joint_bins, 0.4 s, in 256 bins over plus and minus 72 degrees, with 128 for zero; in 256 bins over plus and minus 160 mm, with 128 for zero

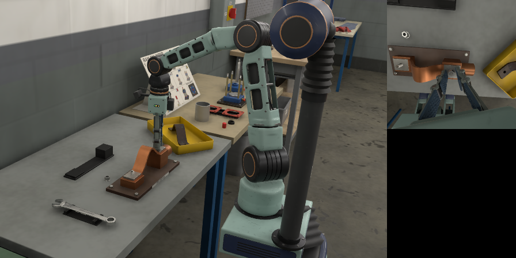R joints 49 15 35 107 -9 62 -27, 438 -141 100, -1 0 -100, 27 -96 0, 25. Torso joints 252. Base. Camera -135 1114 704, 31 -88 -37, -93 -36 7

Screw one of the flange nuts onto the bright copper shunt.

137 130 139 128 124 129 77 47 127 128 128 128
